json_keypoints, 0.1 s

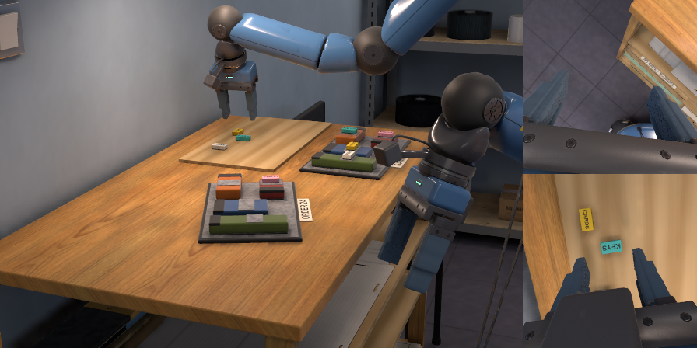R 500 -574 78, -20 -27 -94, -80 60 0, 54. L 558 287 78, 39 1 -92, -17 -98 -8, 94. Base. Camera 1029 1104 512, -31 -90 -31, -94 33 -2
{"right": {"points": [524.9, -541.5, 191.2, 530.0, -596.0, 78.2, 471.0, -551.3, 78.2]}, "left": {"points": [510.7, 286.1, 188.1, 547.8, 230.8, 73.1, 567.6, 342.7, 82.2]}, "base": [0.0, 0.0, 0.000]}

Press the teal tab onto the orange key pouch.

{"right": {"points": [519.8, -547.4, 166.5, 524.1, -602.9, 53.9, 465.6, -557.7, 53.7]}, "left": {"points": [510.4, 286.2, 188.2, 547.5, 230.9, 73.2, 567.3, 342.8, 82.4]}, "base": [0.0, -0.1, 0.000]}
